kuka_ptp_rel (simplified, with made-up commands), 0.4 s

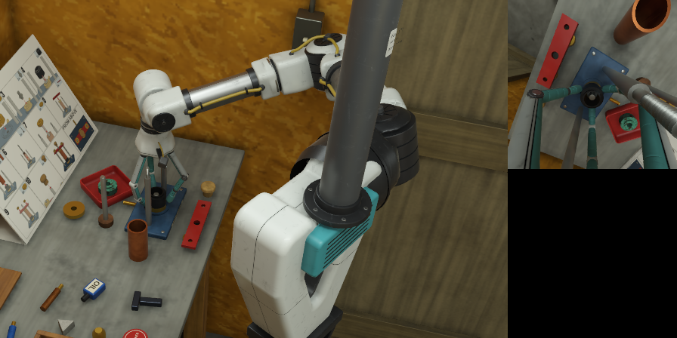R joints 71 47 -94 102 73 -75 29, 560 -236 870, 0 0 -100, 88 47 0, 45, tips 0 -30 199, 25 14 199, -24 13 199. Torso joints 467. Base. Camera -365 636 2078, 45 -60 -66, -76 -65 8

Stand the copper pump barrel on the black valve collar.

GRIP(55.1)
SET_thumb({thumb_x 0.0, thumb_y -3.3, thumb_z 0.0})
SET_index({index_x 4.1, index_y 2.0, index_z 0.0})
SET_middle({middle_x -4.7, middle_y 3.6, middle_z 0.0})
